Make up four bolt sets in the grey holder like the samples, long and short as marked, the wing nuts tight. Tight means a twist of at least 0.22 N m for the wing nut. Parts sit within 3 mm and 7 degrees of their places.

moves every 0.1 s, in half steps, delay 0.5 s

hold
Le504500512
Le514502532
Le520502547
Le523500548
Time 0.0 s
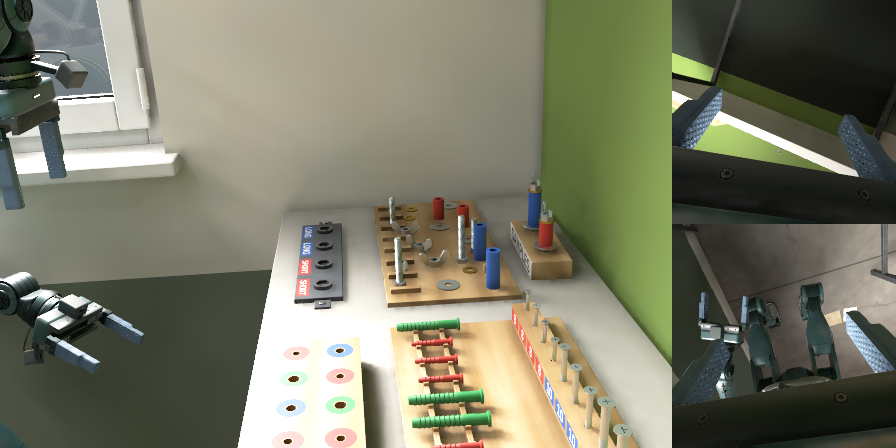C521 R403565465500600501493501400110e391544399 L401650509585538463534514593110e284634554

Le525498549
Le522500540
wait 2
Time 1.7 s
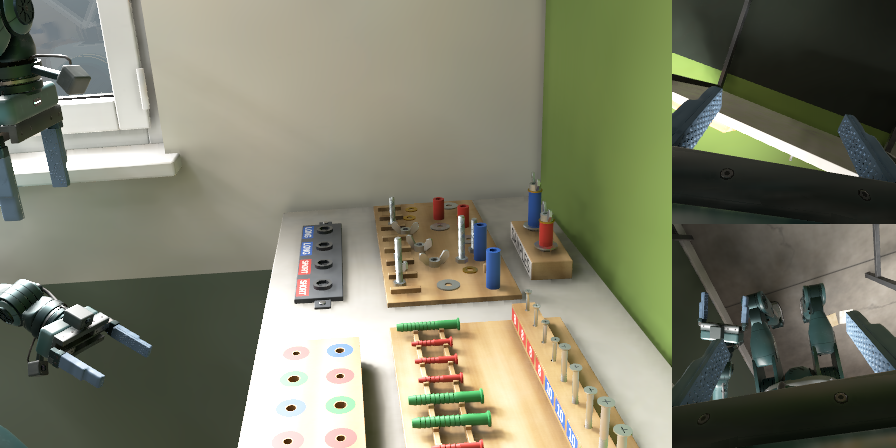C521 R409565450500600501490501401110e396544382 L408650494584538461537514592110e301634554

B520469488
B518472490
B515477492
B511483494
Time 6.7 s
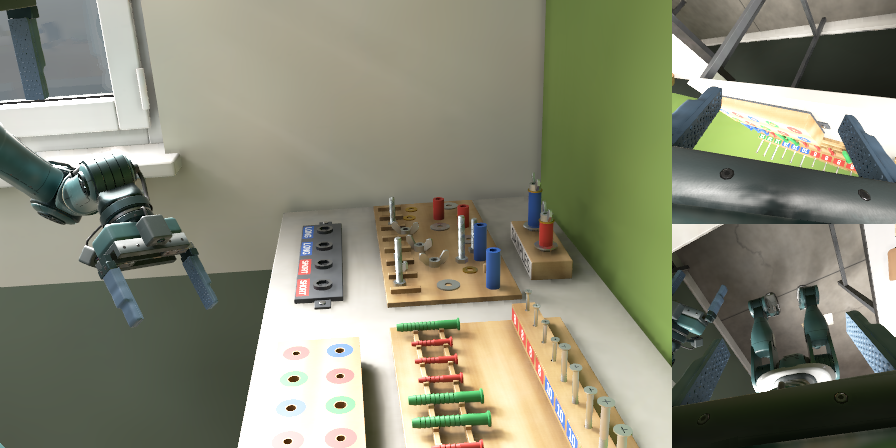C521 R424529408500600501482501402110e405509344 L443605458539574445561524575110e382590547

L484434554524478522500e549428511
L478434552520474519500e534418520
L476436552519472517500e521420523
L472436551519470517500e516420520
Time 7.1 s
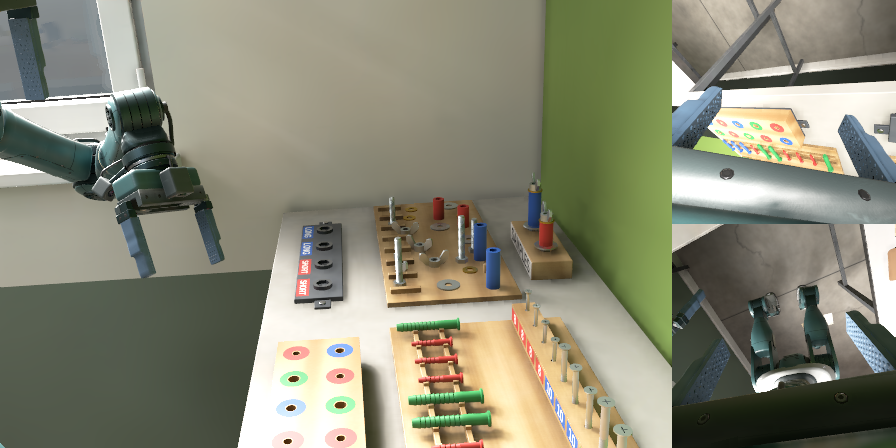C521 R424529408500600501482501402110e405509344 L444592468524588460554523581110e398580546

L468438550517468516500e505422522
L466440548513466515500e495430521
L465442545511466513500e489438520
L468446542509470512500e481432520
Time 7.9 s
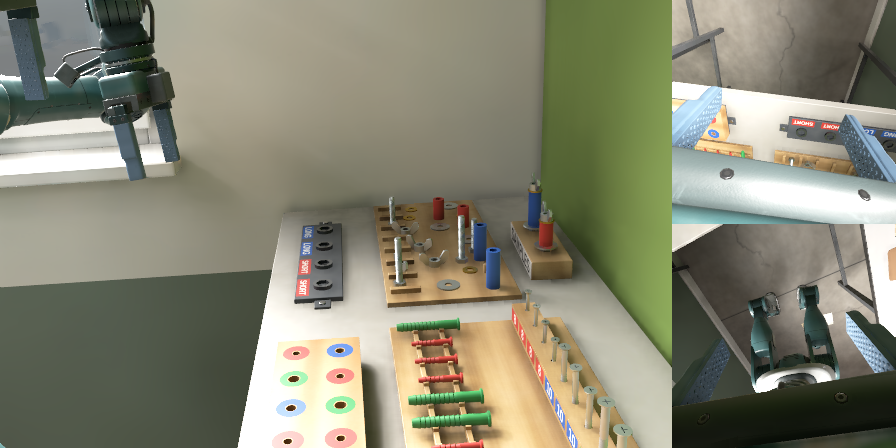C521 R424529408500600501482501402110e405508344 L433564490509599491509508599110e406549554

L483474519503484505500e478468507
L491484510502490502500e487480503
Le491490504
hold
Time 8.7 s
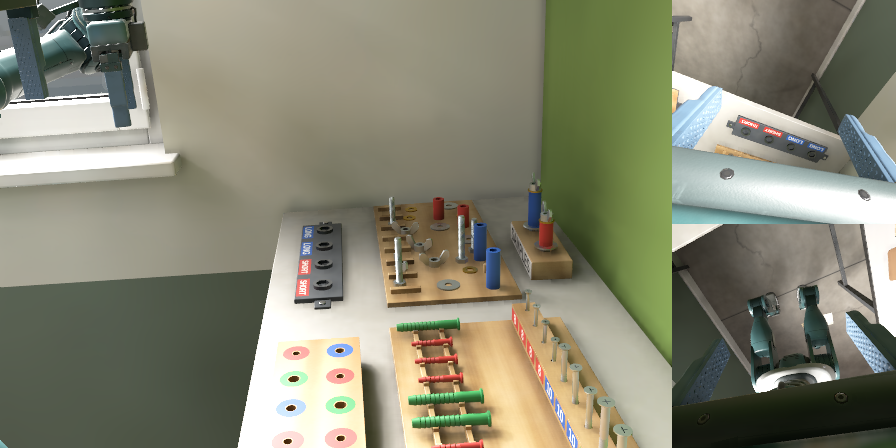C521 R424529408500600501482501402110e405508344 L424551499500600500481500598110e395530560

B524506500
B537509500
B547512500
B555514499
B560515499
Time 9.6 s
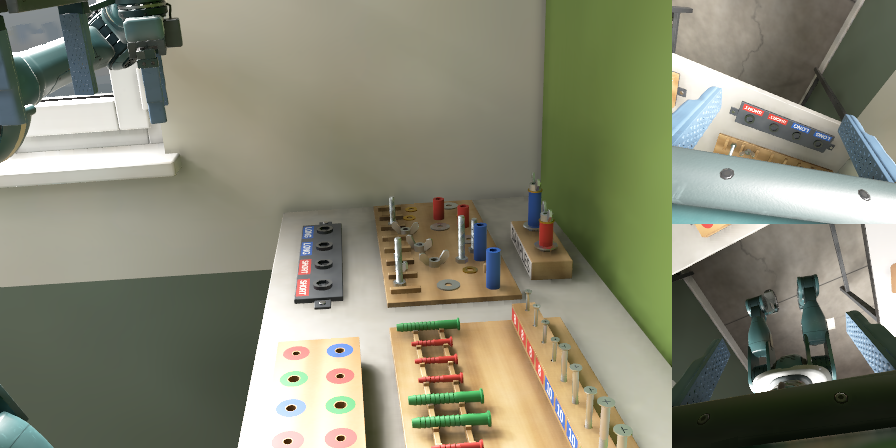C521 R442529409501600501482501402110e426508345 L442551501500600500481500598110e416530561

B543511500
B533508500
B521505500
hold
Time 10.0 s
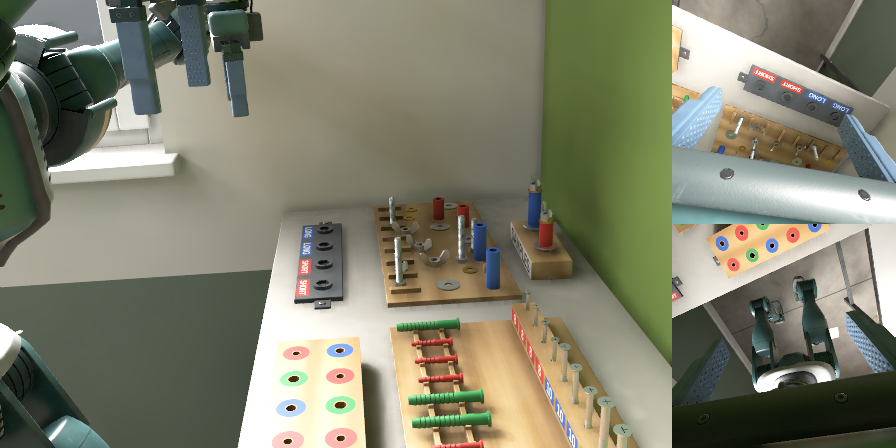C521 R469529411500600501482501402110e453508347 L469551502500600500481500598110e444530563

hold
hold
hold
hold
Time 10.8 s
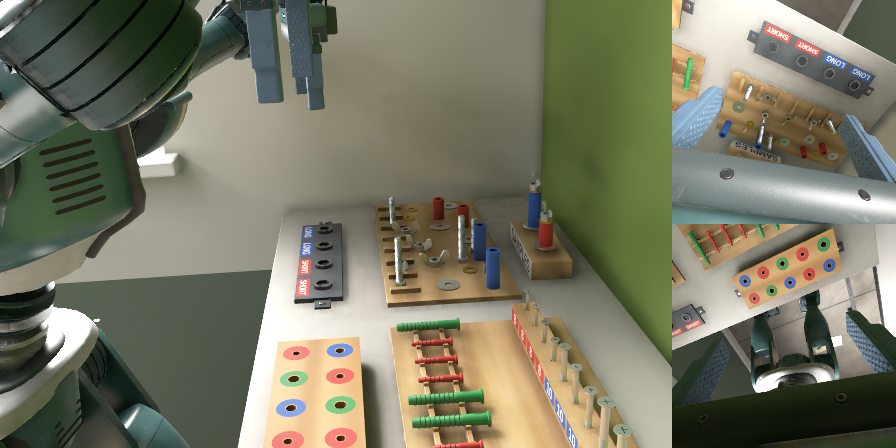C521 R487529412501600501482501402110e468508348 L487551503500600500481500598110e459530564

L516526493500500500460
L527530488500498500460
L541546483500496500460
L552564479500496500460
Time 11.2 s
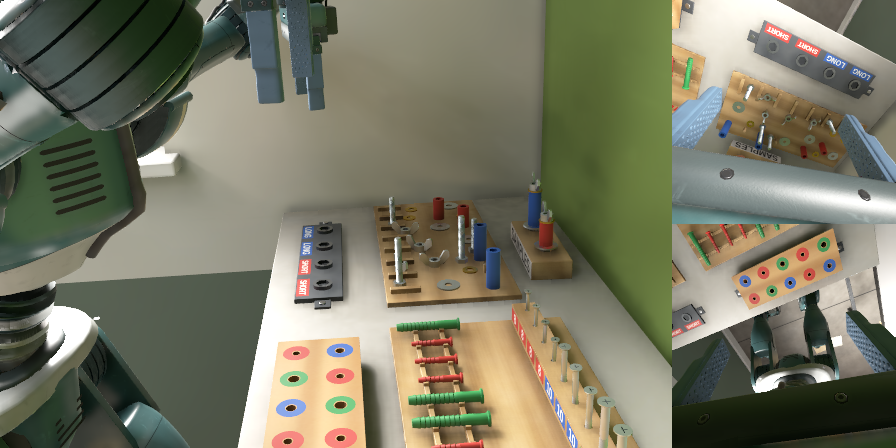C521 R488529412500600501482501402110e468508348 L488551503500600500481500598109e459530564

L559578476500496500460
L561584475500496500466
L561586475498496498500
L559586476498496498500
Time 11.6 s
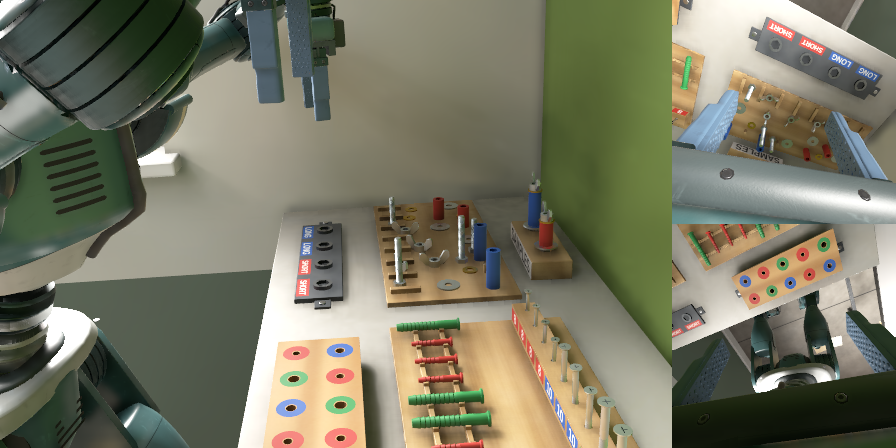C521 R488529412500600501482501402110e468508348 L492557502500600500481500598073e461531563

L552580479e532516478
L543570481500496500500e529512480
L529552488e520512486
L516534493e507508495
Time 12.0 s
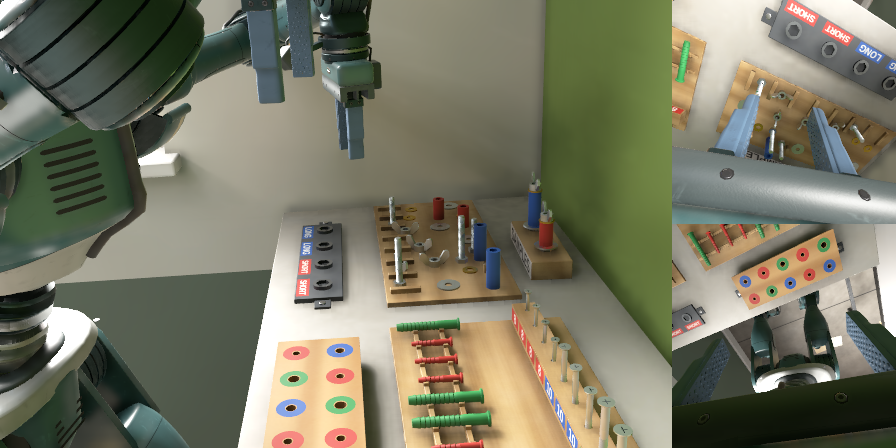C521 R488529412500600501482501402110e468508348 L504574497499600500477499597037e468535560

L507518497
hold
hold
hold
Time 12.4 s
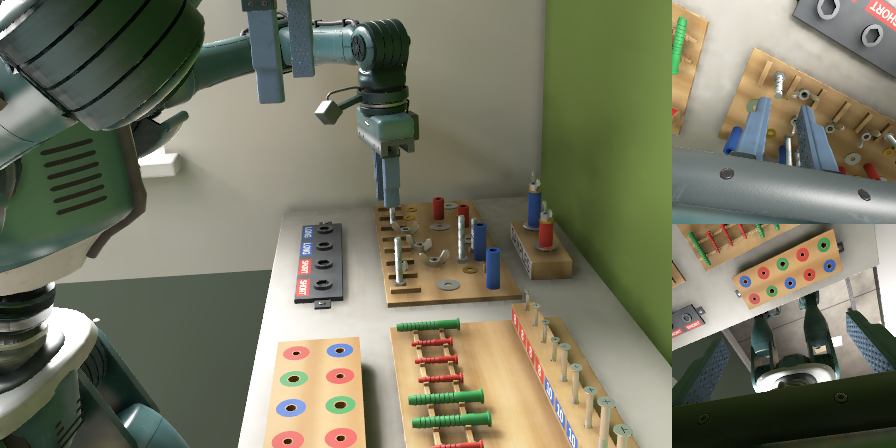C521 R488529412500600501482501402110e468508348 L514591493499600500475500597026e474538555

hold
L499516504
L499532506
L499550504
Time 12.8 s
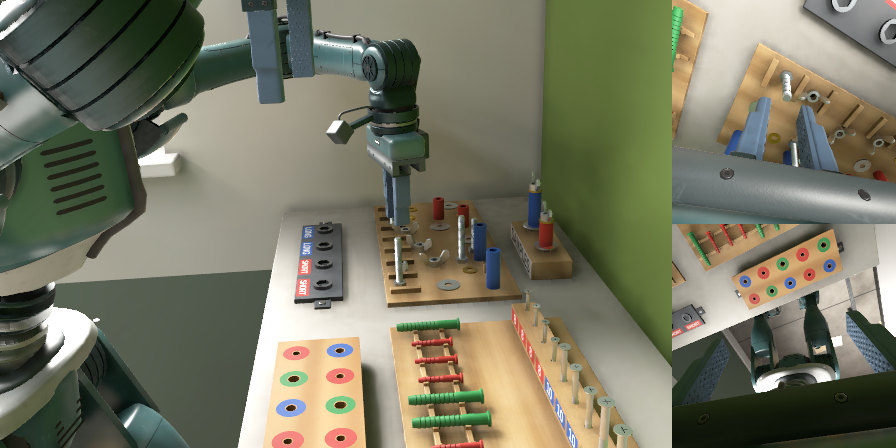C521 R488529412500600501482501402110e468508348 L516594492500600500475500597026e475539555

L500558502
L500562500
L502560500
L500550500
L500534500
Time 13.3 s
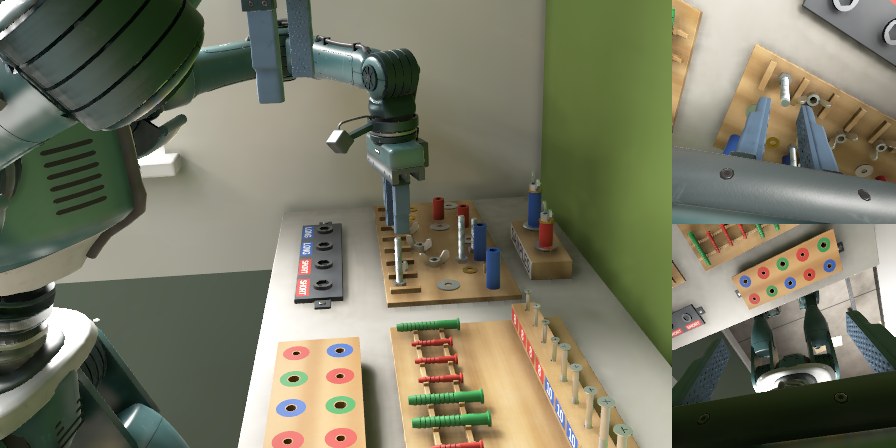C521 R488529412500600501482501402110e468508348 L516600493500600500475500597026e474541555

L500516498
hold
L500500500
hold
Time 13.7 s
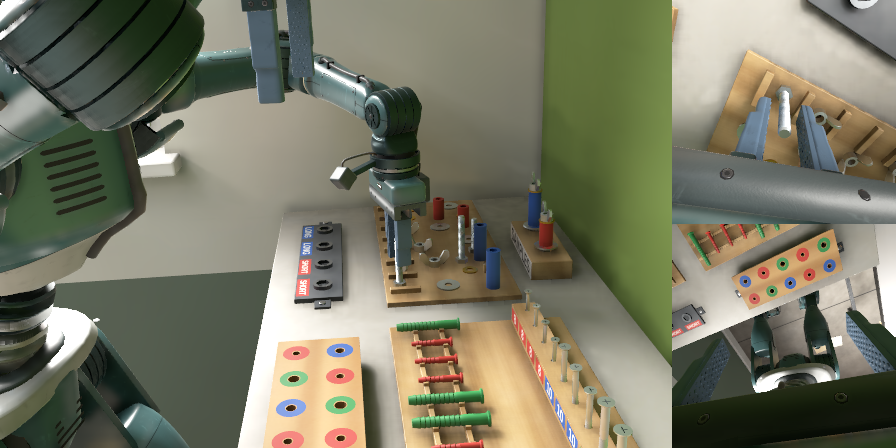C521 R488529412500600501482501402110e468508348 L516612493500600500475500597026e475545555

hold
hold
L500500500500500500474
hold
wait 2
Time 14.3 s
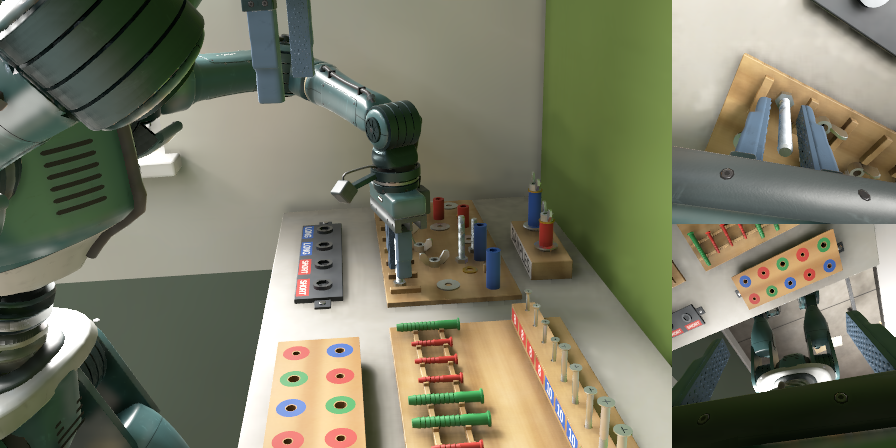C521 R488529412500600501482501402110e468508348 L516615493500600500475500597026e475546555

hold
hold
hold
hold
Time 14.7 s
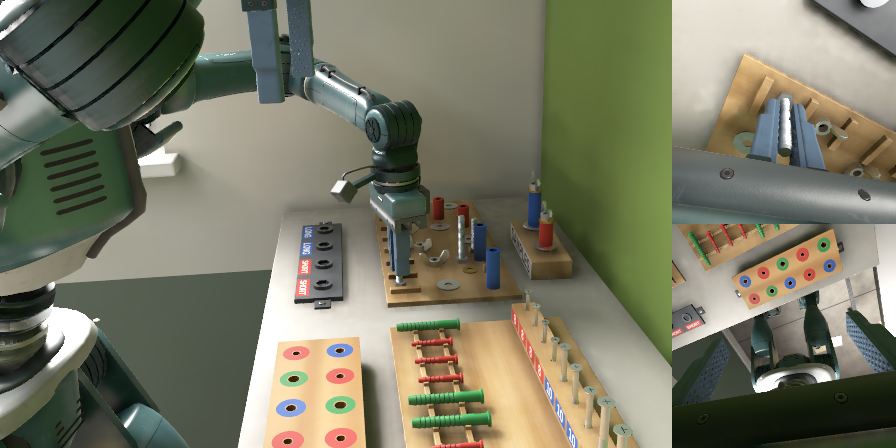C521 R488529412500600501482501402110e468509348 L516615493500600500475500597009e475546555

L500484502
L497468505500498500500
L485458521500494500500
L472460543500492500500
L459474564500488500500
L451490581500486500500
L445498588500484500500
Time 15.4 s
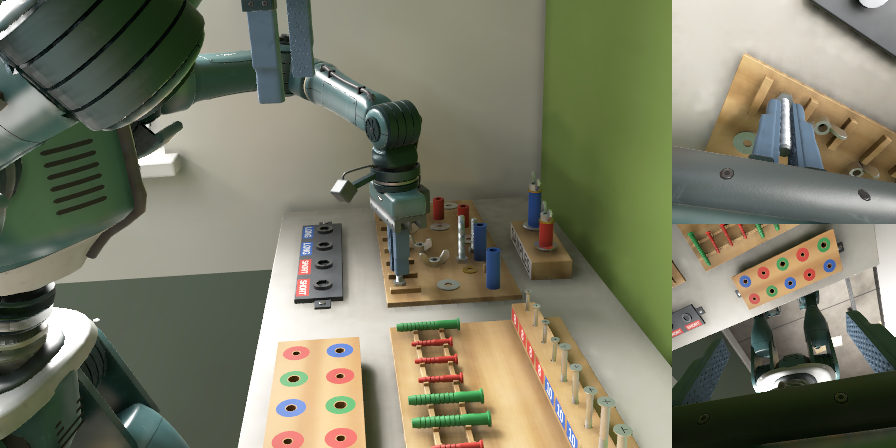C521 R488529412500600501482501402110e468508348 L516612493500600500475500597009e474545555

L443500590500484500500
L446500586500484502500
L448502585500484502500
L452504577500488500500
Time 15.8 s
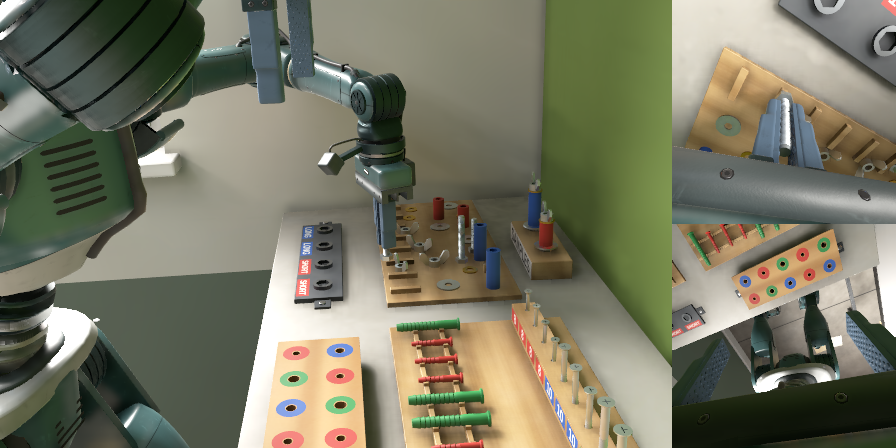C521 R488529412500600501482501402110e468509348 L509606504500600500468500595009e460542564

L459508564500490500500e423496507
L475516539e456502502
L489520520
L496514507502498500500
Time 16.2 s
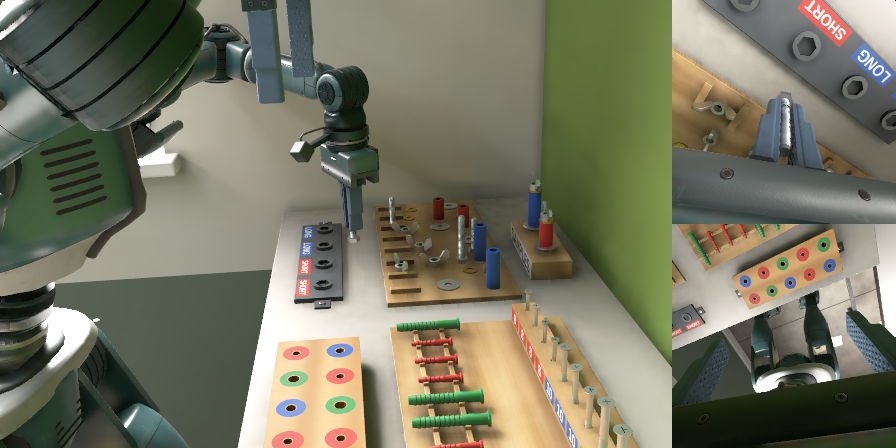C521 R488529412500600501482501402110e468509348 L497605523500600499457501590009e437540571

hold
hold
L500500500
hold
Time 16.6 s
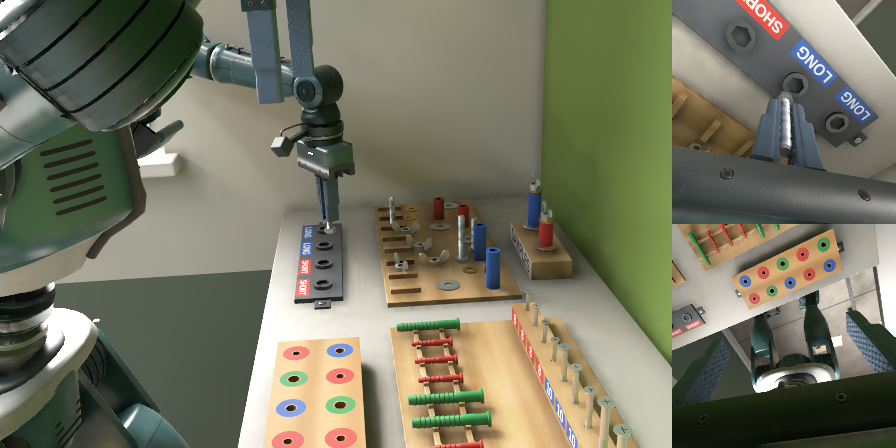C521 R488529412500600501482501402110e468508348 L490608534500600499451501587009e426539572

L496502499
L492504498
L492508498500502500500
L492508500
L494508501
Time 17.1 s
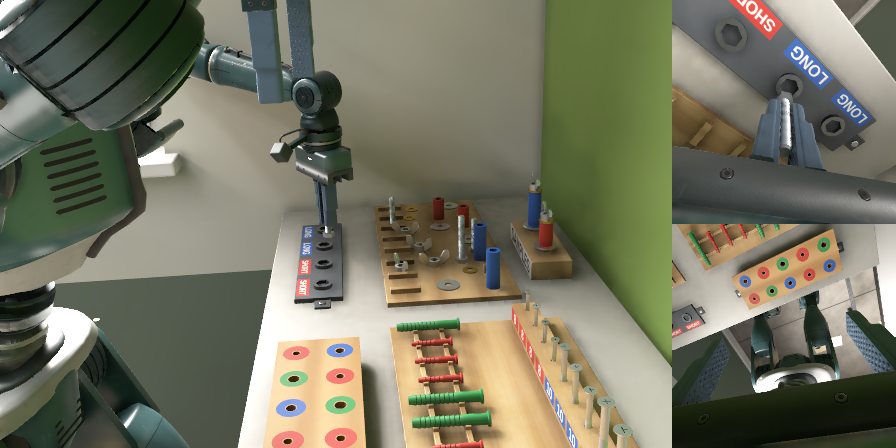C521 R488529412500600501482501402110e468508348 L489609535500600500451500587009e426539572

L496510499
L498512500
L498510500
L500510500
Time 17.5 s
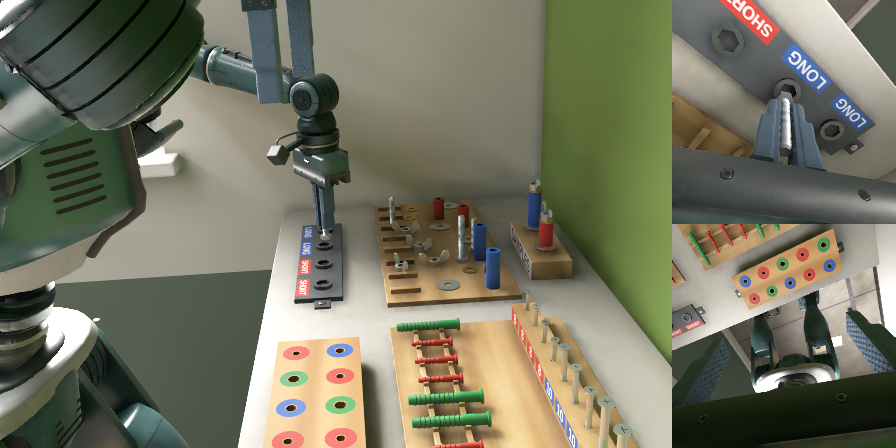C521 R488529412500600501482501402110e468508348 L488611535500600500451500587009e425539572

L500510500
L500512500
L500510500
L500500500
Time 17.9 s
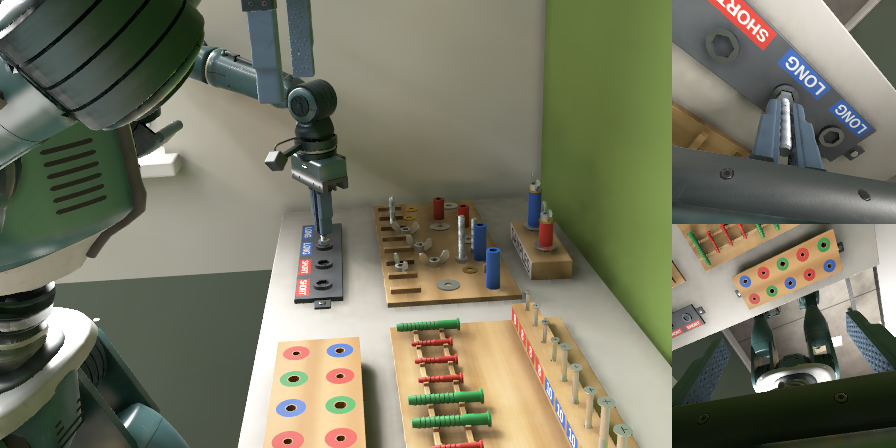C521 R488529412500600501482501402110e468508348 L487613535500600500451500587009e425538572

hold
hold
hold
hold
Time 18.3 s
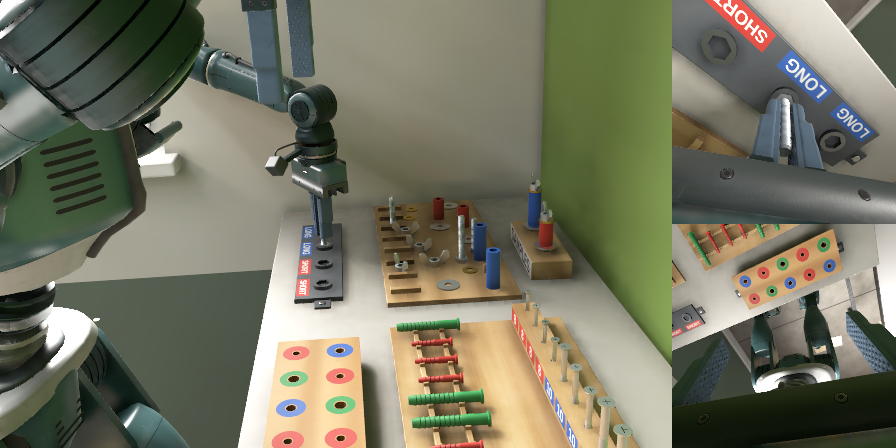C521 R488529412500600501482501402110e468508348 L487614535500600500451500587009e426538572

hold
L500500500500500500517
hold
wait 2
L500498500
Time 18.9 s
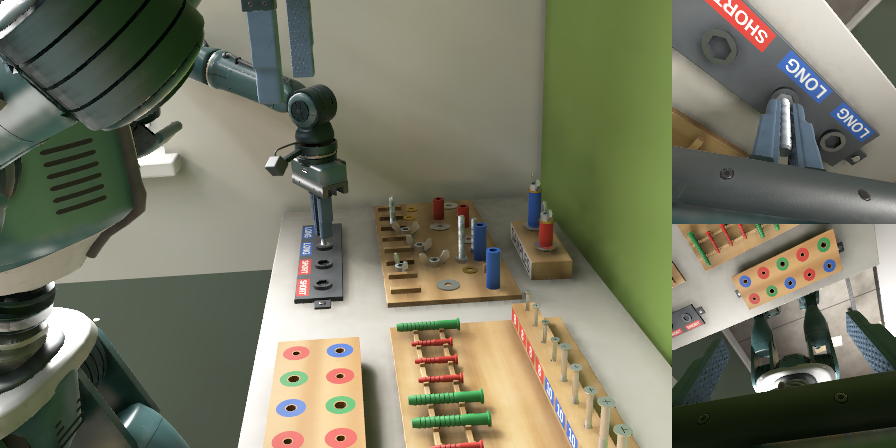C521 R488529412500600501482501402110e468508348 L487614535500600500451500587009e426538572

L498486500
L498468500
L500446502
L502428502
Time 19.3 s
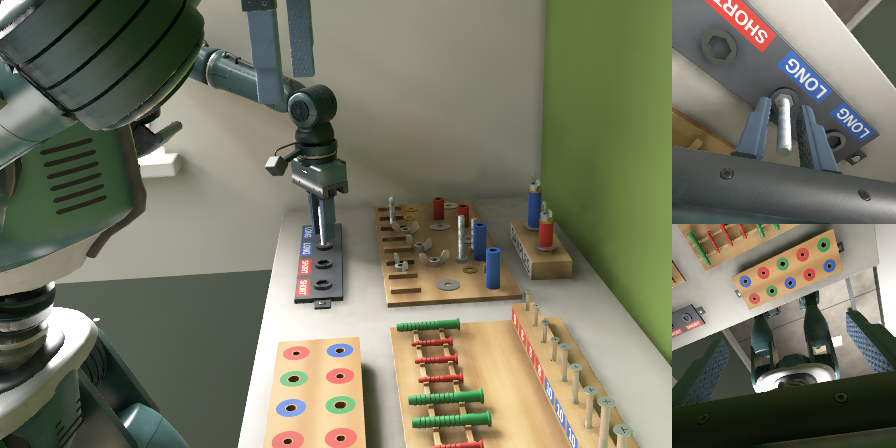C521 R488529412500600501482501402110e468508348 L487614535500600500451500587026e426538572

L509428506500506500500
L522438513500512500500
L542464524500520500500
L560490534500528500500
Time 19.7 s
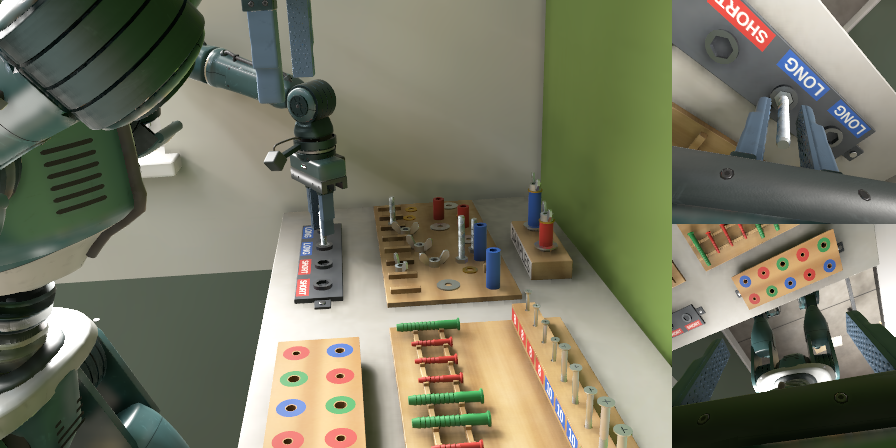C521 R488529412500600501482501402110e468508348 L487610535500600500451500587026e423538572

L567506540500532502500
L569510540500534500500
L571510541500536498500
L570510543502536498500
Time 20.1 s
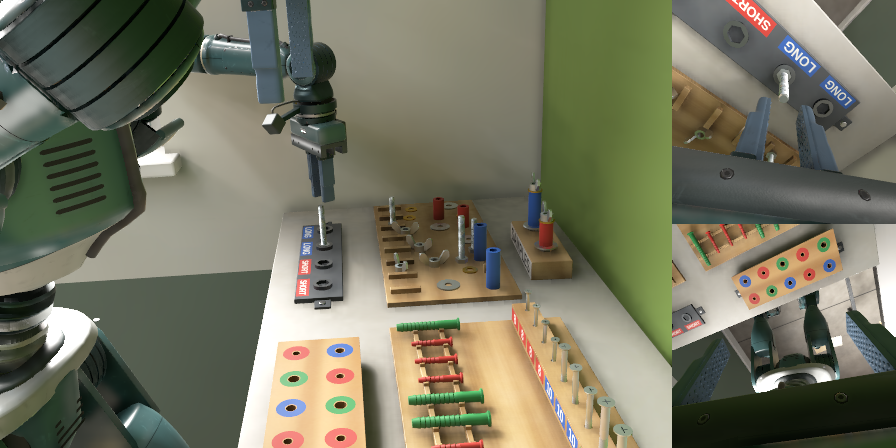C521 R488529412500600501482501402110e468508348 L490595537501600500457500590026e425538572

L563512539502530500500
L554514533500524500500
L536520521500514498500
L517524508
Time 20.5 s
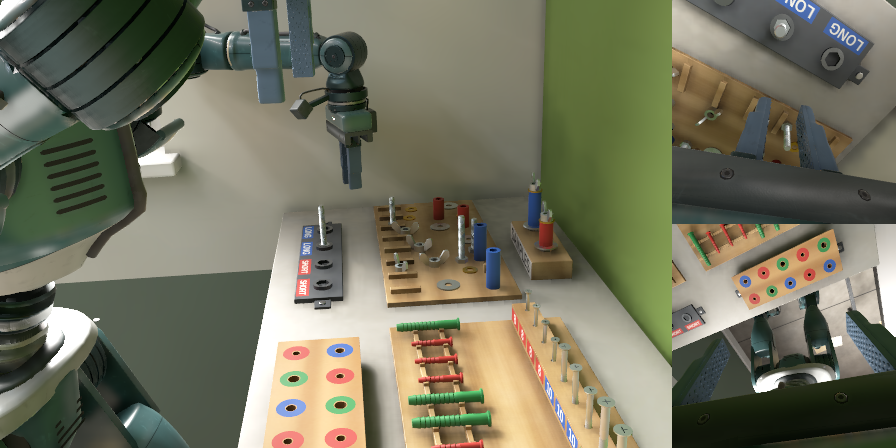C521 R488529412500600501482501402110e468508348 L504596545500600499479501598026e436539572

L503516503
L500506500500500500500
hold
L500500500
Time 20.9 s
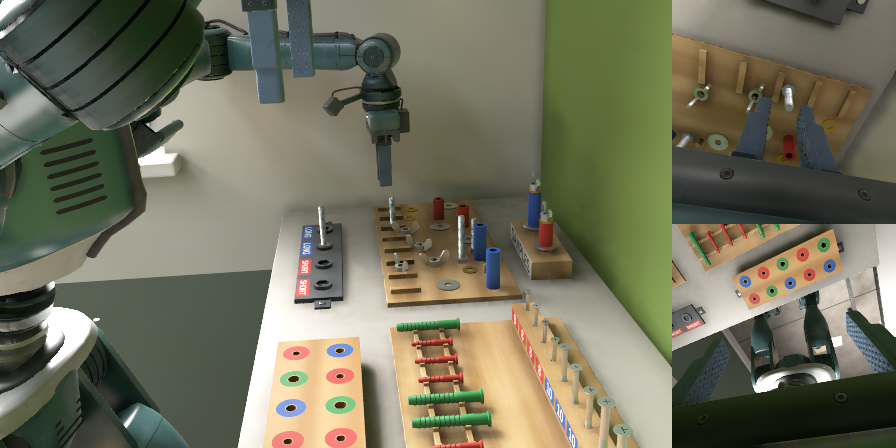C521 R488529412500600501482501402110e468508348 L517599553500600499500501600026e445540570

hold
L498512502
L496526501
L496542501
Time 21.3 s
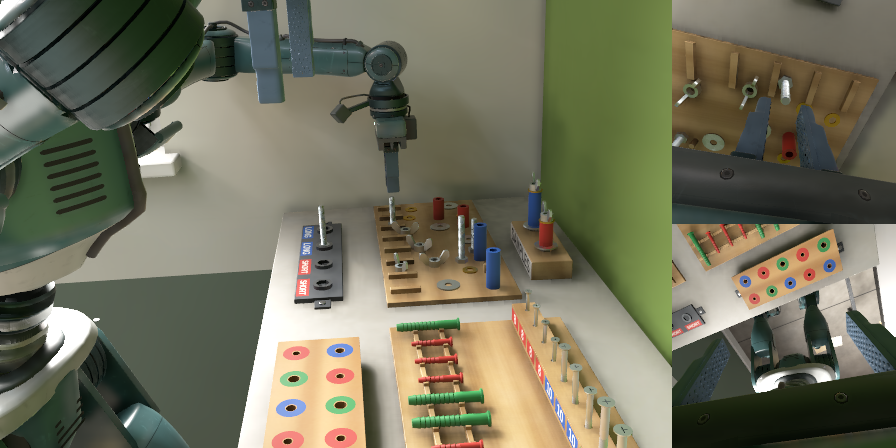C521 R488529412500600501482501402110e468508348 L518602553500600500501500600026e445540570

L500548502
L500544500
L500532500
L500516500
hold
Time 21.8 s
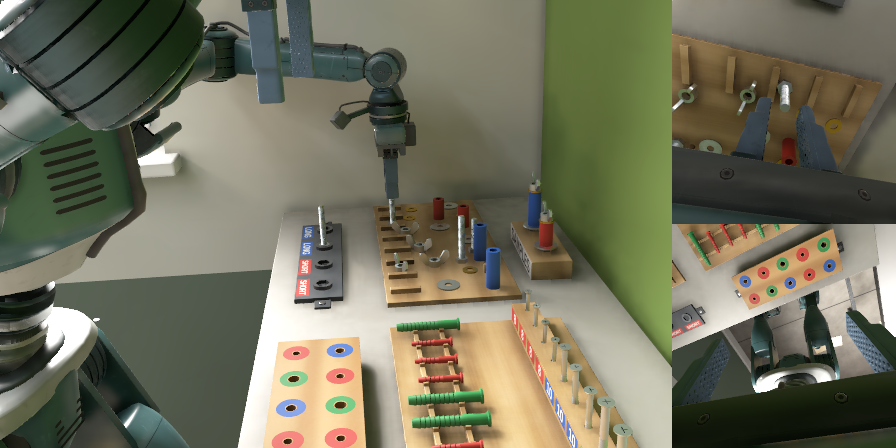C521 R488529412500600501482501402110e468508348 L517607553500600500501500600026e445540570

hold
hold
L500500500500500500474
hold
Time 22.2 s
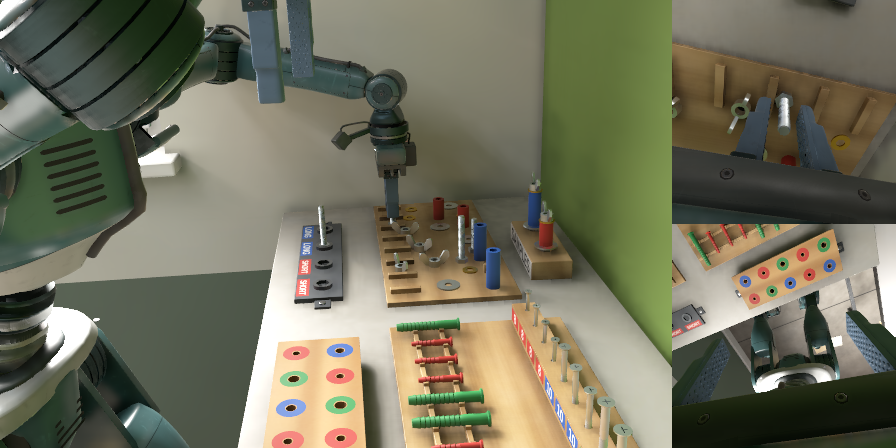C521 R488529412500600501482501402110e468508348 L518614554500600500501500600026e446541570

hold
hold
hold
hold
hold
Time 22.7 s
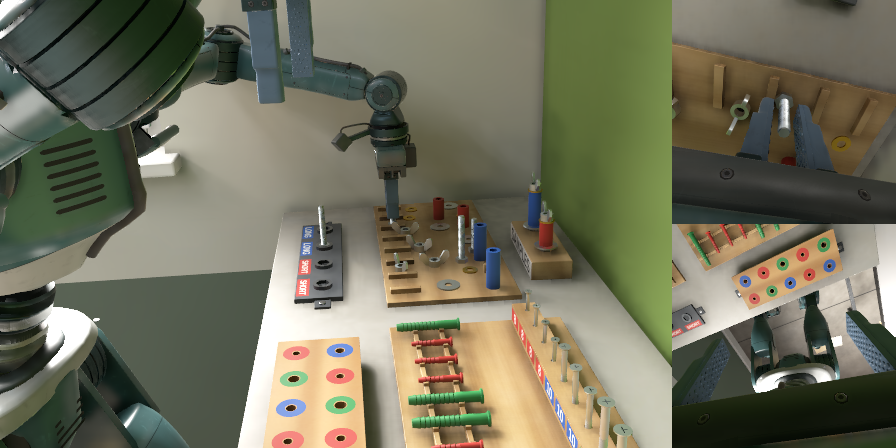C521 R488529412500600501482501402110e468508348 L518614554500600500501500600011e446541570

hold
L496490499
L491478494500502500500
L481476477500504500500
L469480456500508500500
L454484438500514500500
L446486428500522500500
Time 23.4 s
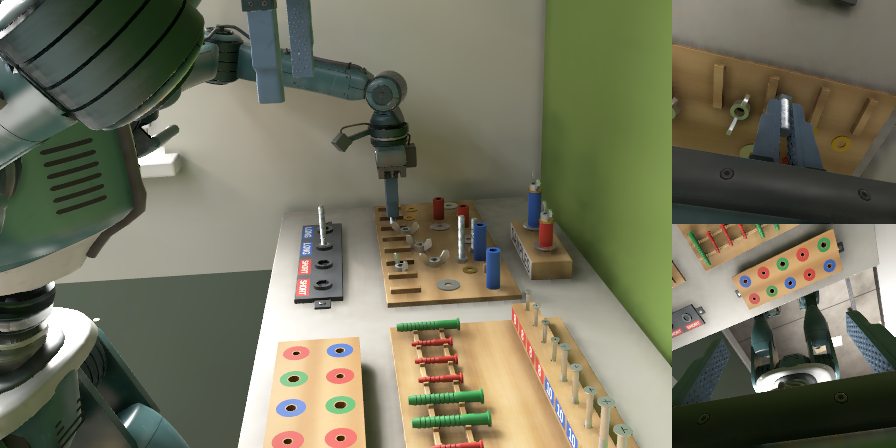C521 R488529412500600501482501402110e468508348 L517614554500600500501500600008e446541570

L442488421500528500500
L440492419500530502500
L442494419500528502500
L444496422500526502500
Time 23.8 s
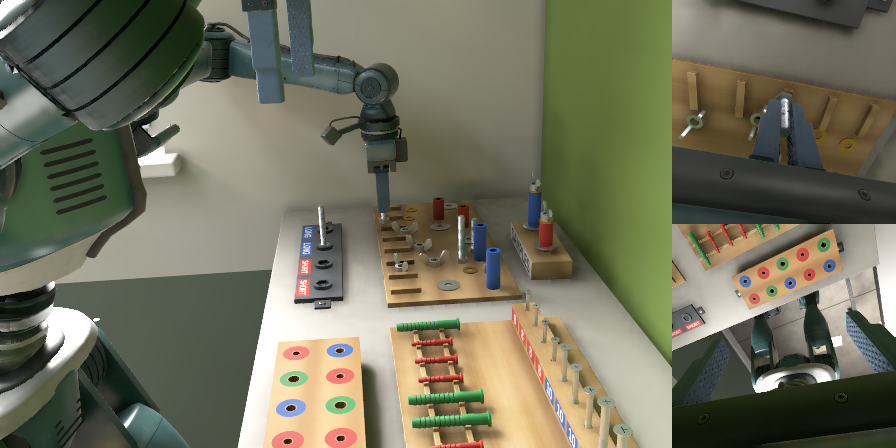C521 R488529412500600501482501402110e468508348 L511609545500600500507500600008e442540571

L450498431500522500500
L459504444498518500500
L474510461498512500500
L484516478
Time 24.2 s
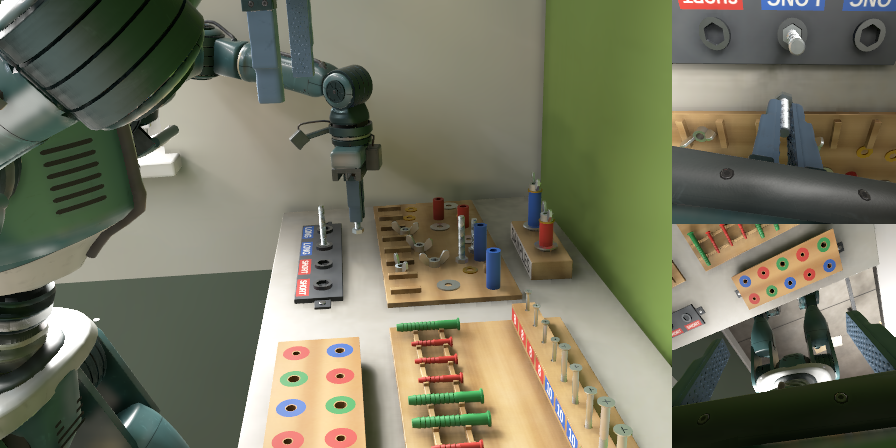C521 R488529412500600501482501402110e468508348 L499607528500600501527499596008e439539571

L494512490
hold
hold
hold
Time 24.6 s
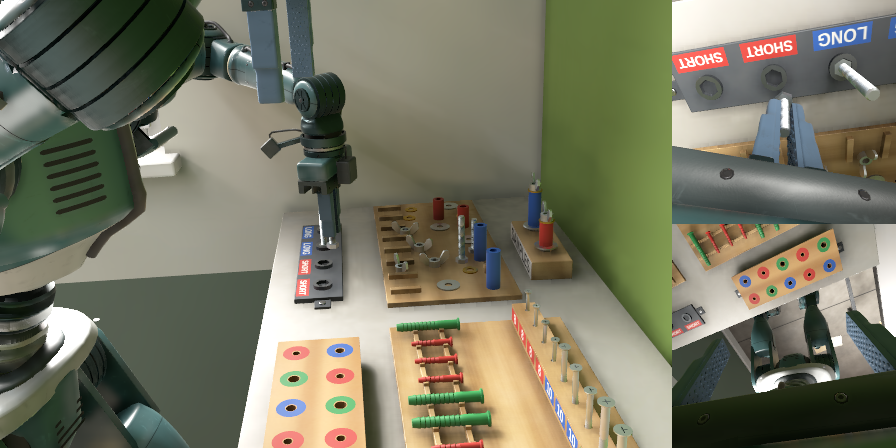C521 R488529412500600501482501402110e468508348 L490608516501600500540500592008e440539571

L498500502
L495502503
L493506503
L493508503
L493508505
L493508503
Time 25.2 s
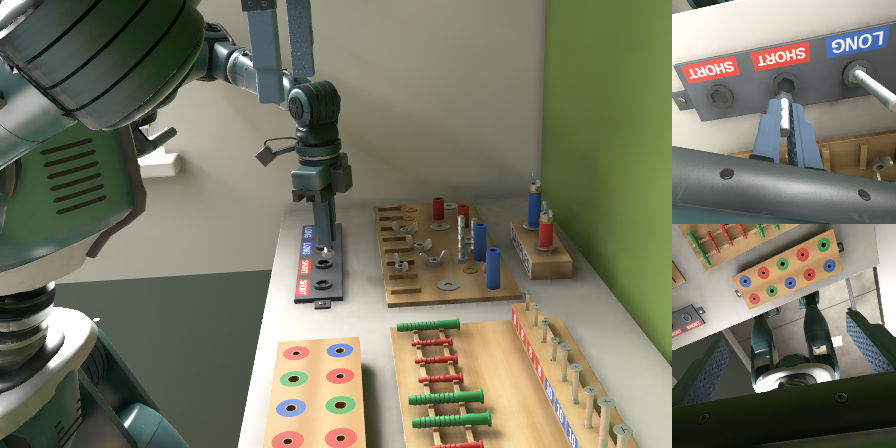C521 R488529412500600501482501402110e468508348 L489609515501600500540500591008e441540571

L496510501
L498510502
L500510502
L500510500
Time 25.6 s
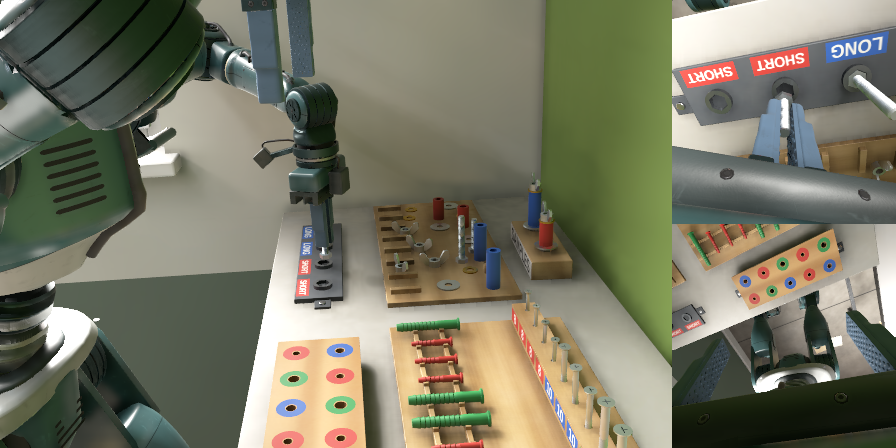C521 R488529412500600501482501402110e468508348 L488611515501600500540500591008e439539571

L500512500
L500512500
L500500500
hold
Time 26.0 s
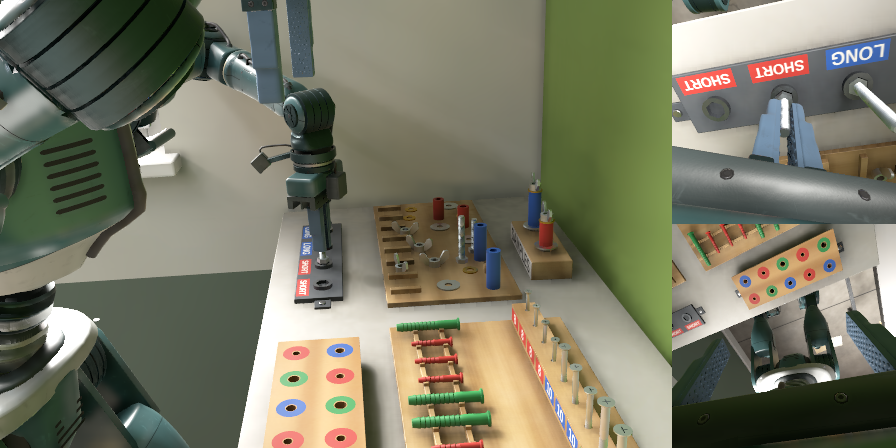C521 R488529412500600501482501402110e468508348 L487613516501600500540500591008e439539571

hold
hold
hold
hold
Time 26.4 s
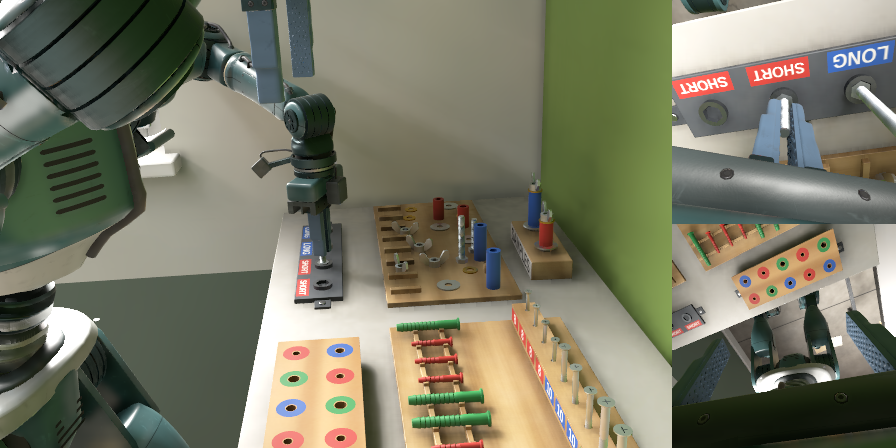C521 R487529412501600501482501402110e468508348 L487614516501600500540500591008e440539571

L500500500500500500518
hold
hold
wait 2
L500490500
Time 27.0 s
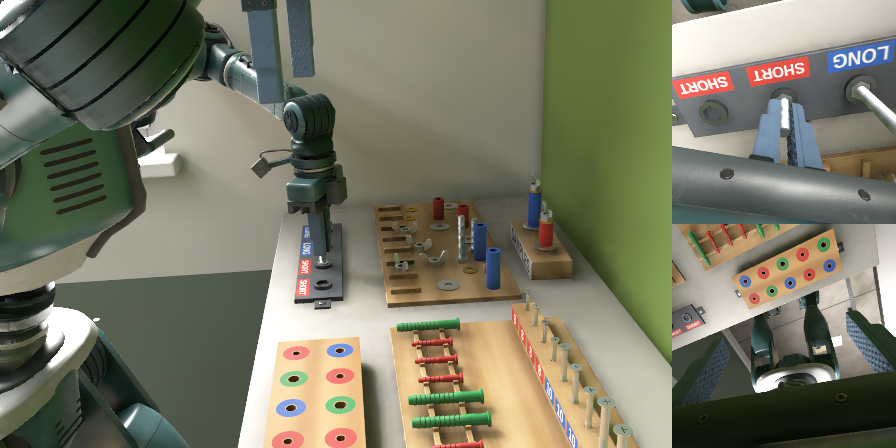C521 R488529412500600501482501402110e468508348 L487614516501600500540500591008e440539571

L502472500
L509454496500498500500
L521442488500494502500
L540440478500490502500
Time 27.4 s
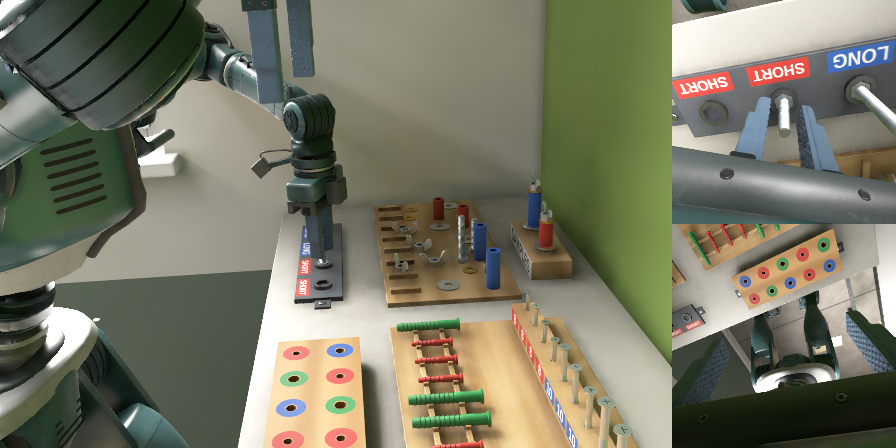C521 R488529412500600501482501402110e468508348 L487614516501600500540500591026e440539571

L560448471500486500500
L579458467502482500500
L594468466500478500500
L600476474500478500500
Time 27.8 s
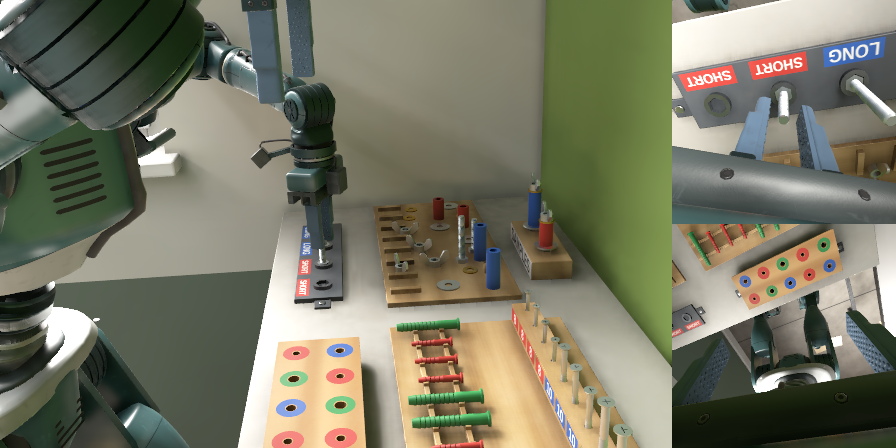C521 R488529412500600501482501402110e468508348 L488607515501600500539500592026e440539571

L604480485500476500500
L605484499500476498500e564500463
L606488512500478498500
L598496520500482498500
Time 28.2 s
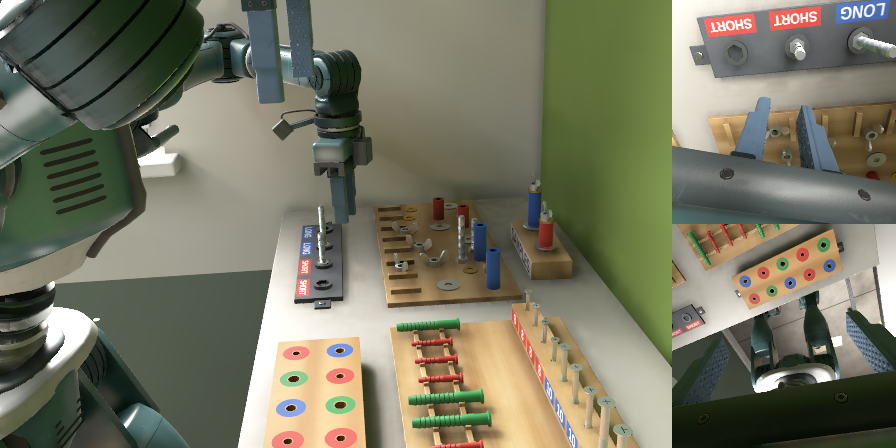C521 R488529412500600501482501402110e468508348 L502597509500600500529500596026e457542566

L585508521500484500500
L561518520500490498500
L534526514500494498500
L513522507
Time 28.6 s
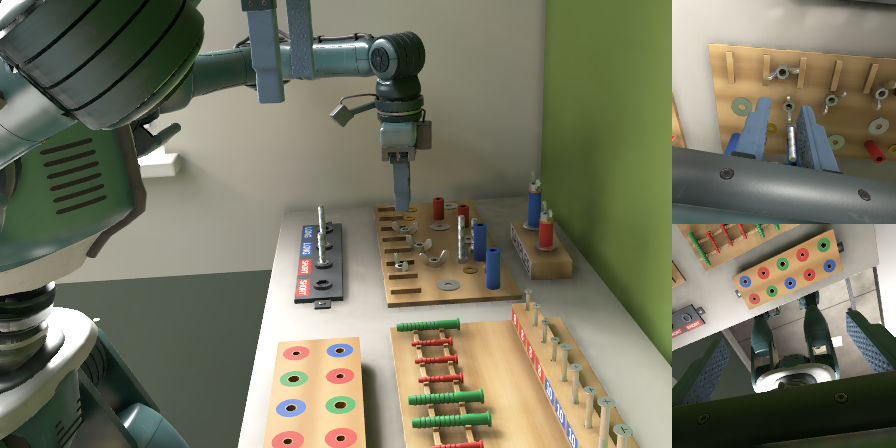C521 R488529412500600501482501402110e468508348 L524593507500600500511500599026e472543557

hold
hold
L500502500
L500514500
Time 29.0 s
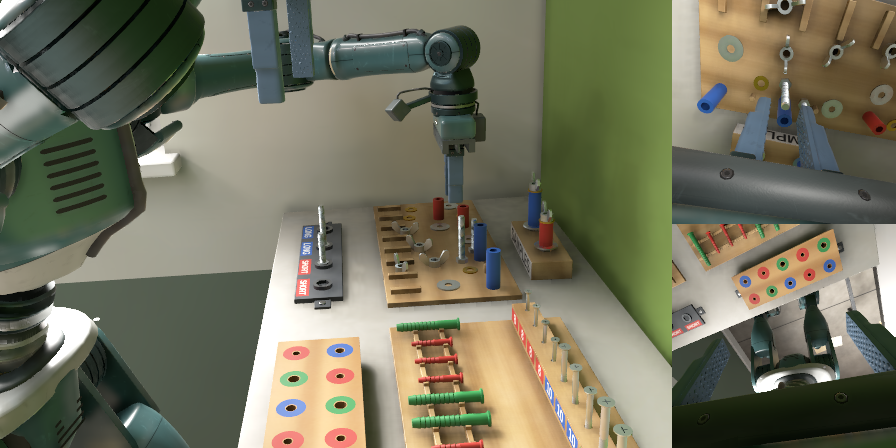C521 R488529412500600501482501402110e468508348 L540595510500600500502500600026e478545552

L500528498
L500542498
L500550500
L500554500
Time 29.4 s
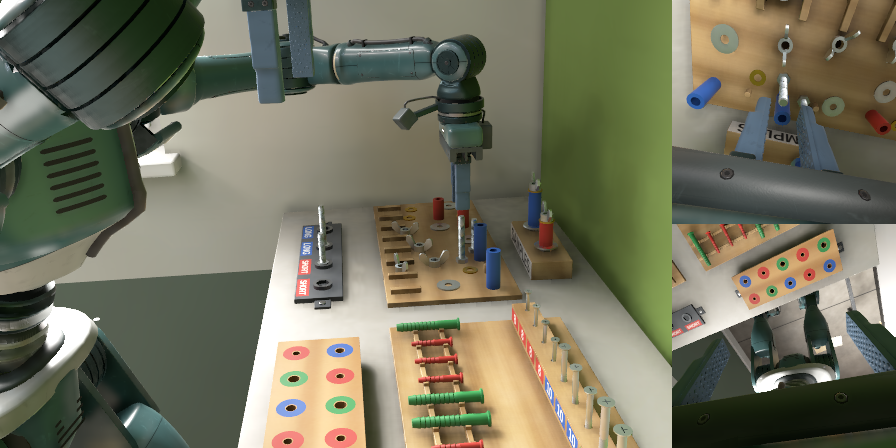C521 R488529412500600501482501402110e468508348 L541597511500600500501500600026e478545552

L500552500
L500542500
L500528500
L500514500
